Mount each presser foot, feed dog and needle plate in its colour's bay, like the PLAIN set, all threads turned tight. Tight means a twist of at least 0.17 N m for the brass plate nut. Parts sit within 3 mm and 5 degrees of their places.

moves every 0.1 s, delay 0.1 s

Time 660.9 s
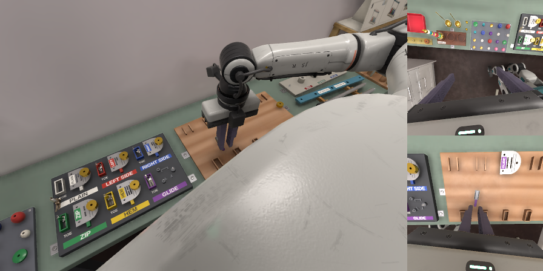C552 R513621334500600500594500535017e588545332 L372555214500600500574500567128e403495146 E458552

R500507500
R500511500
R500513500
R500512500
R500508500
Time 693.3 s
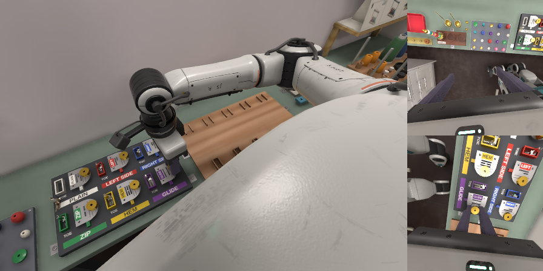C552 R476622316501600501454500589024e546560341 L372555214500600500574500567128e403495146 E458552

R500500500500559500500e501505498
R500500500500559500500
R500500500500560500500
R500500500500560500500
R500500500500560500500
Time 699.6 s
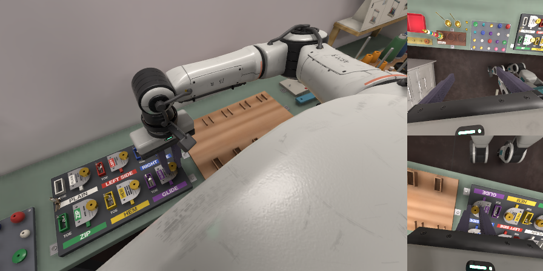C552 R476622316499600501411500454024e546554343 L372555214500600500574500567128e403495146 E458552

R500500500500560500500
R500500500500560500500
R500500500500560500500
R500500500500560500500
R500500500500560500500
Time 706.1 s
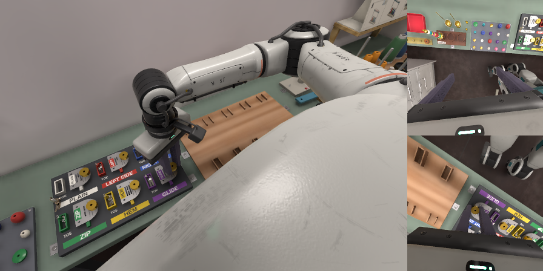C552 R476623316499600501431500427024e547552343 L372555214500600500574500567128e403495146 E458552

R500500500500560500500
R500500500500560500500e499504499
R500500500500560500500
R500500500500560500500
R500500500500560500500
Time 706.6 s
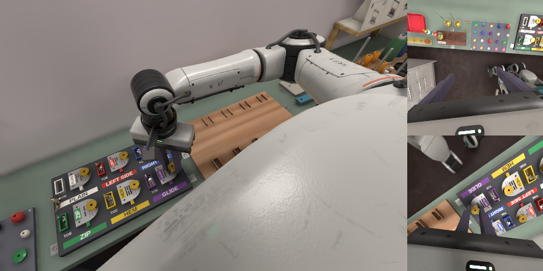C552 R476623316500600501405500531024e546555342 L372555214500600500574500567128e403495146 E458552

R500500500500560500500
R500500500500560500500
R500500500500560500500
R500500500500560500500
R500500500500560500500
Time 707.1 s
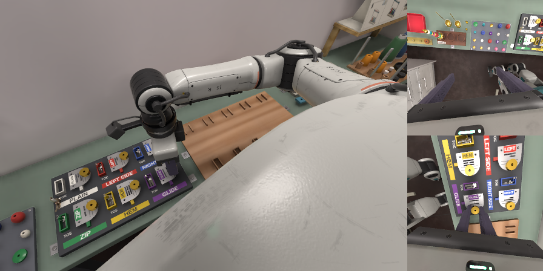C552 R476623316501600500487500599024e546560341 L372555214500600500574500567128e403495146 E458552

R500500500500560500500
R500500500500560500500
R500500500500560500500
R500500500500560500500
R500500500500560500500
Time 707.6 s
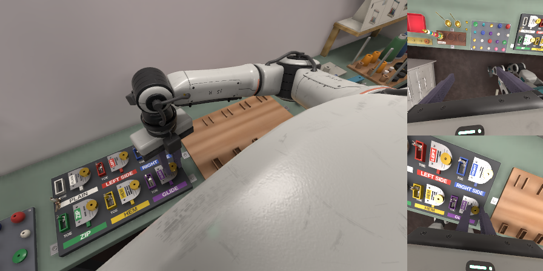C552 R476623316501600499584500555024e547565339 L372555214500600500574500567128e403495146 E458552

R500500500500560500500e501506497
R500500500500560500500
R500500500500559500500
R500500500500559500500
R500500500500556500500
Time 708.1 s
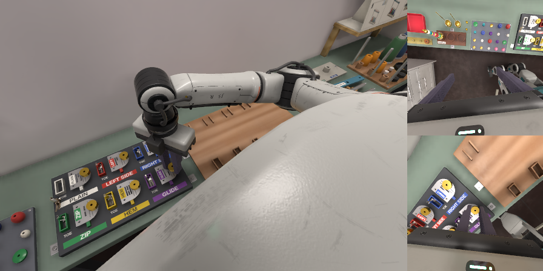C552 R476623316499600499586500449024e548570337 L372555214500600500574500567128e403495146 E458552

R500500500500535500500
R500500500500513500500
hold
hold
R500500500500500500510
R500500500500500500506
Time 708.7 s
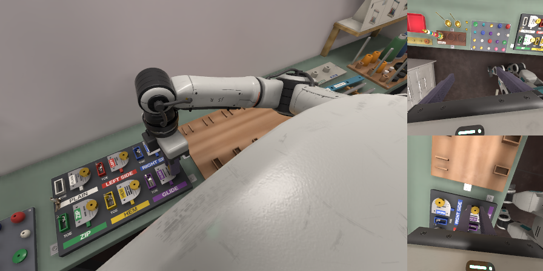C552 R476623316499600499556500417024e548573335 L372555214500600500574500567128e403495146 E458552

hold
hold
hold
hold
R500499500500495500500
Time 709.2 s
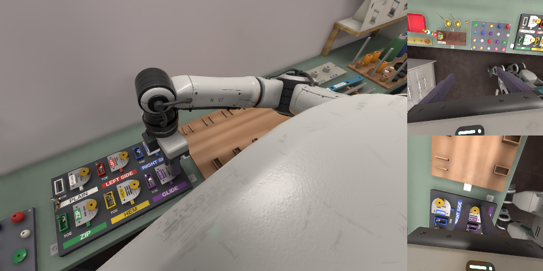C552 R476623316499600499556500417030e548573335 L372555214500600500574500567128e403495146 E458552

R500499500500475500500
R500500500500453500500
R500501500500442500500
R500500500500440500500
R501500500500440500500
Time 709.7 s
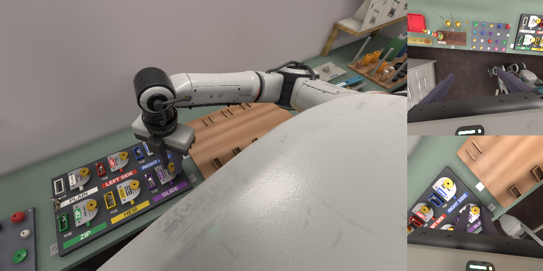C552 R476623316500600499596500473030e547570337 L372555214500600500574500567128e403495146 E458552

R500500500500441500500
R500500500500441500500
R500500500500440500500
R500500500500440500500
R500500500500440500500
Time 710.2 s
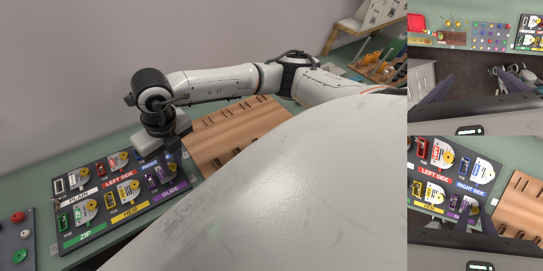C552 R476623316501600499566500575030e546564339 L372555214500600500574500567128e403495146 E458552

R500500500500440500500
R500499501499440500500
R500500501499440500500
R500500500500441500500
R500500499500441500500
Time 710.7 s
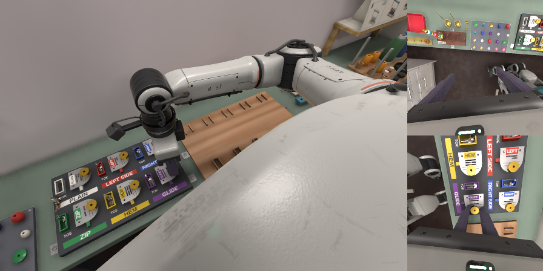C552 R476623316501600500461500592030e546560341 L372555214500600500574500567128e403495146 E458552

R500500500500440500500
R500500500500440500500
R500500500500440500500
R500500500500440500500
R500500500500440500500
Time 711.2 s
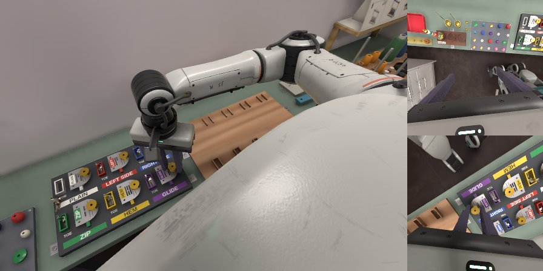C552 R476623316500600502400500505030e546556342 L372555214500600500574500567128e403495146 E458552

R500500500500440500500
R499500500500440500500
R500500500500441499500e498491502
R500500500500441499500
R500499500500440500500
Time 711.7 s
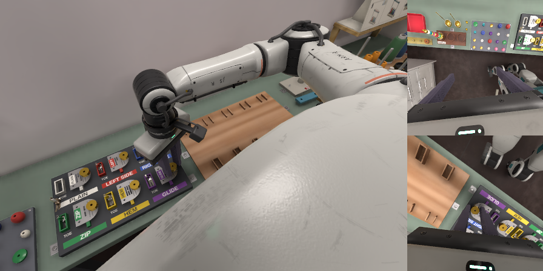C552 R476623316499600501452500412030e547552343 L372555214500600500574500567128e403495146 E458552

R500500500500444500495
R500500500500465500500
R500500500500487500500
R500500500500498500495
hold
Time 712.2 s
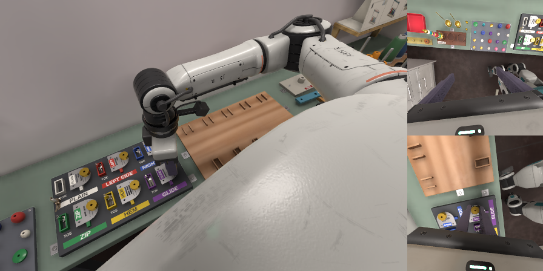C552 R476623316499600500516500401024e547549344 L372555214500600500574500567128e403495146 E458552

hold
R500500500500505500500
R500500500500525500495
R500500500500547500500
R500500500500558500500
R500500500500560500500
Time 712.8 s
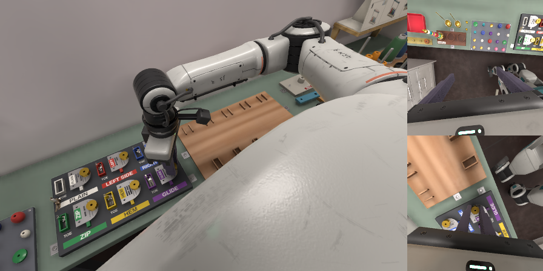C552 R476623316499600500479500402024e547551344 L372555214500600500574500567128e403495146 E458552

R500500500500560500500e498504499
R500500500500560500500
R500500500500560500500
R500500500500560500500
R500500500500560500500
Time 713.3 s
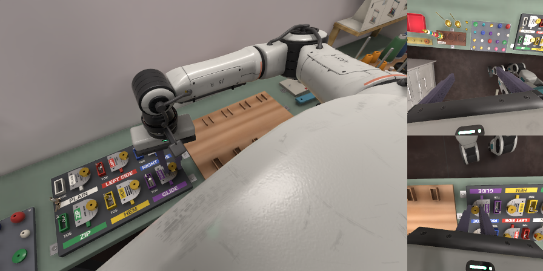C552 R476623316500600501403500476024e546554343 L372555214500600500574500567128e403495146 E458552

R500500500500560500500
R500500500500560500500
R500500500500560500500
R500500500500560500500
R500500500500560500500
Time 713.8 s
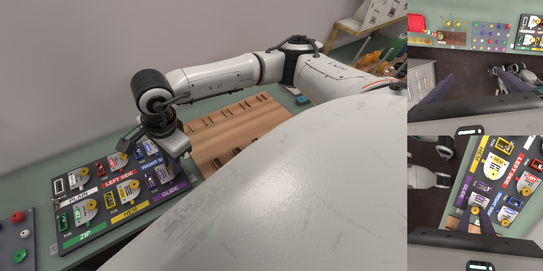C552 R476623316501600501437500577024e546558342 L372555214500600500574500567128e403495146 E458552

R500500500500560500500
R500500500500560500500e500505498
R500500500500560500500
R500500500500560500500
R500500500500560500500
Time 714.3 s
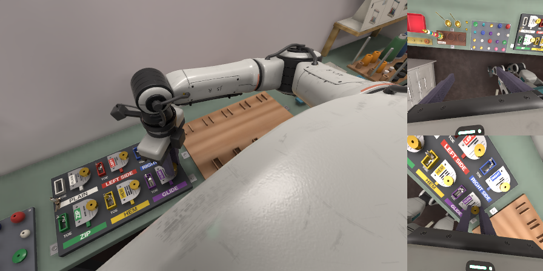C552 R476623316501600499543500590024e546562340 L372555214500600500574500567128e403495146 E458552

R500500500500560500500
R500500500500560500500
R500500500500559500500
R500500500500559500500
R500500500500560500500
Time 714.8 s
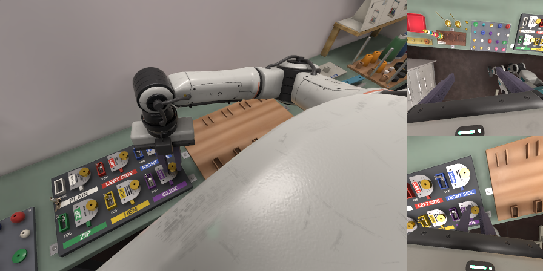C552 R476623316500600499600500501024e547568338 L372555214500600500574500567128e403495146 E458552

R500500500500560500500
R500500500500556500500
R500500500500535500500
R500500500500513500500
hold
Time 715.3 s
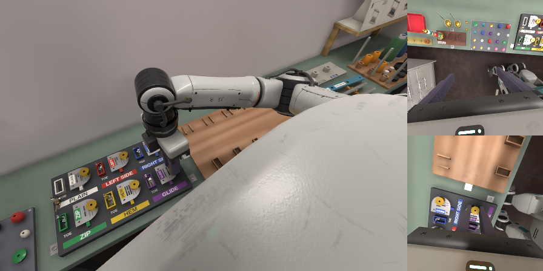C552 R476623316499600499557500418024e547573335 L372555214500600500574500567128e403495146 E458552

hold
R500500500500500500510
R500500500500500500506
hold
hold
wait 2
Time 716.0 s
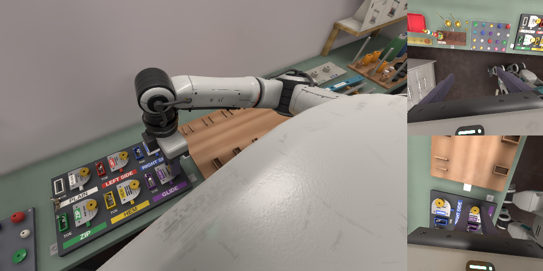C552 R476623316499600499556500417030e547573335 L372555214500600500574500567128e403495146 E458552

R500500500500495500500
R500500500500475500500
R500500500500453500500
R500499500500442500500
R500499500500440500500
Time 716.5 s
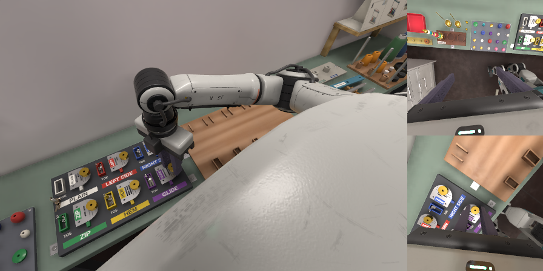C552 R476623316499600499588500452030e547571336 L372555214500600500574500567128e403495146 E458552

R501500500500440500500
R500500500500441500500
R500500500500441500500
R500500500500444500495
R500500500500465500500
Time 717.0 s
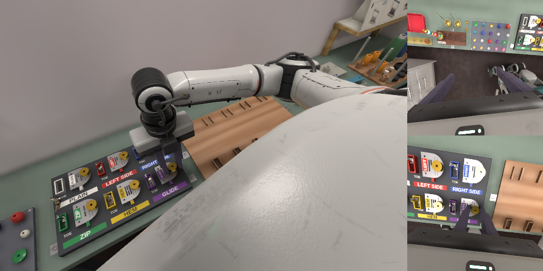C552 R476623316501600499582500557030e547566339 L372555214500600500574500567128e403495146 E458552

R500500500500487500500
R500500500499498500495
hold
hold
R500500500500504501500
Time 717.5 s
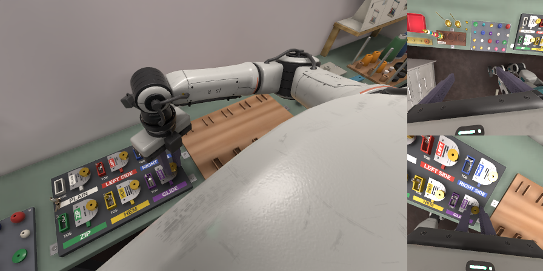C552 R476623316501600499568500573024e546564340 L372555214500600500574500567128e403495146 E458552

R500500500500522501505
R500500500500540500500
R500500500500549500500e501505498
R500500500500551500500
R500500500500552500500
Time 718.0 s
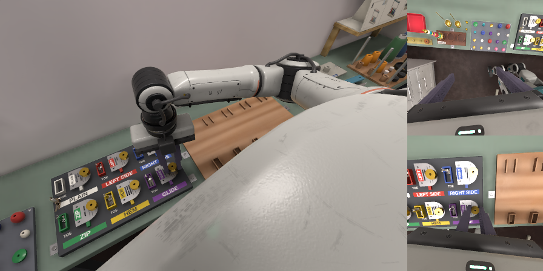C552 R476623316500600499597500523024e547566339 L372555214500600500574500567128e403495146 E458552

R500500500500552500500
R500500500500553500500
R500500500500550500500
R500500500500532500505
hold
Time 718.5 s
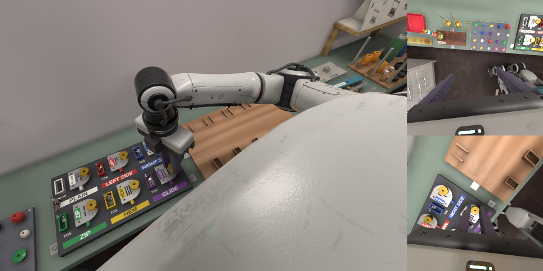C552 R476623316499600499578500438024e548571336 L372555214500600500574500567128e403495146 E458552

hold
hold
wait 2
R500500500500501500510
R500500500500501500507
hold
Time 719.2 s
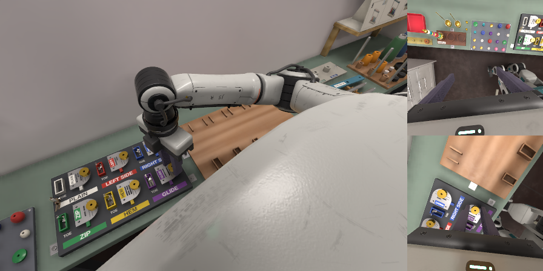C552 R476623316499600499575500434034e548571336 L372555214500600500574500567128e403495146 E458552

hold
hold
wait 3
R500495500
R499489500500499500500
R495485502500494500500e493487506
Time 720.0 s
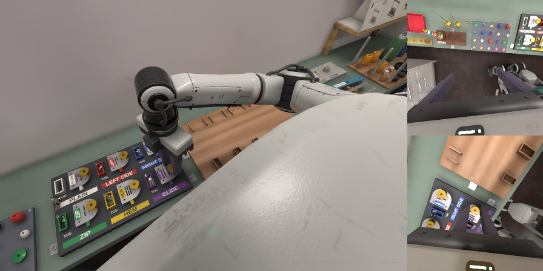C552 R476622316499600499575500434031e548571336 L372555214500600500574500567128e403495146 E458552

R489485505500487500485e488480509
R478490512500474499500e480483507
R467497517500462499500
R459501521500453500500
R457502522501449501500
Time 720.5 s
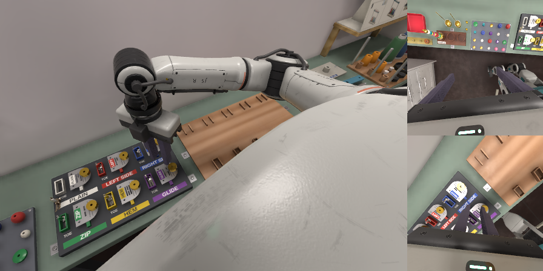C552 R467616321501600498594499466031e538564339 L371555214500600500574500567128e403495146 E458552

R460502521501452501500
R466503518501459501500
R478503512501473502500
R488502506501486502500
hold
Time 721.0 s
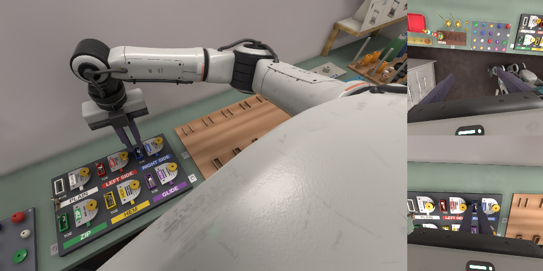C552 R448618330501600499591499542016e522558338 L372555214500600500574500567128e403495146 E458552

hold
R500500500500500500500
hold
hold
R500502500
